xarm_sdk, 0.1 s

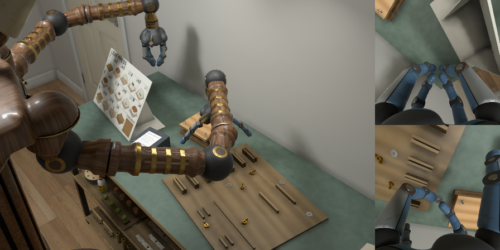R 734 -174 103, -1 -1 -100, 55 83 -1, 15, tips 0 -17 162, 138 0 164, 0 18 162, -138 0 164. L 821 336 238, 0 0 -100, -100 -8 0, 16, tips 0 18 179, 18 0 179, 0 -18 178, -18 0 179. Base. Camera -179 -1156 1193, 49 63 -60, 76 -64 -5
right.set_servo_cartesian([733.8, -174.4, 103.5, -179.5, -0.2, 146.4])
right.set_gripper_position(67)
right.move_thumb(0.0, -16.5, 162.2)
right.move_index(138.0, -0.4, 164.2)
right.move_middle(0.2, 18.5, 162.2)
right.move_ring(-138.0, 0.1, 163.8)
left.set_servo_cartesian([821.0, 336.5, 238.1, 179.9, -0.1, -85.2])
left.set_gripper_position(70)
left.move_thumb(0.0, 17.8, 178.8)
left.move_index(17.7, 0.1, 178.8)
left.move_middle(0.3, -17.8, 178.3)
left.move_ring(-17.6, 0.4, 179.4)
base.move(0.0, 0.0, 0.0)

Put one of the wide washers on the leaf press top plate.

right.set_servo_cartesian([748.2, -122.8, 103.9, -180.0, -0.1, 142.5])
right.set_gripper_position(56)
right.move_thumb(0.0, -15.6, 161.6)
right.move_index(137.7, -0.3, 164.1)
right.move_middle(0.1, 17.3, 161.5)
right.move_ring(-137.6, 0.1, 164.0)
left.set_servo_cartesian([821.2, 336.8, 238.0, 179.9, -0.1, -85.2])
left.set_gripper_position(71)
left.move_thumb(0.0, 17.7, 179.2)
left.move_index(17.7, 0.0, 179.3)
left.move_middle(0.3, -18.2, 178.5)
left.move_ring(-17.5, 0.4, 179.4)
base.move(0.1, 0.1, 0.0)
